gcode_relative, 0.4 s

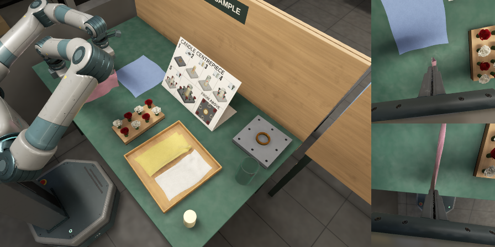R 372 80 178, 0 0 -100, -3 -100 0, 2. L 578 74 179, -1 0 -100, -3 -100 0, 2. Base. Camera 274 -842 1078, 36 40 -84, 75 -66 1

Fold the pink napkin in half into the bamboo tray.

T1 G91 G1 X16.0 Y-41.4 Z25.2 A0.0 B-0.4 C-0.9 S0.0
T2 G91 G1 X16.2 Y-43.0 Z24.4 A0.1 B0.2 C-0.3 S0.0
